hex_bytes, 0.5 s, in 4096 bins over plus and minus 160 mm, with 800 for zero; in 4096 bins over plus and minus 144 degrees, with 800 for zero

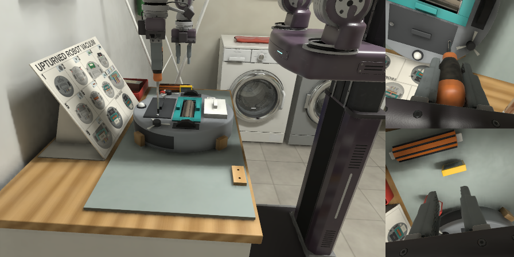R -30 267 1129, 0 100 0, 100 0 -5, 32. L -95 192 768, 0 100 0, 7 0 -100, 30. Base. Camera 436, 1 46 89, 100 -3 0

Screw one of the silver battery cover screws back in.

800800800800800800A8A7EC7EB7F9804803482C80800800800
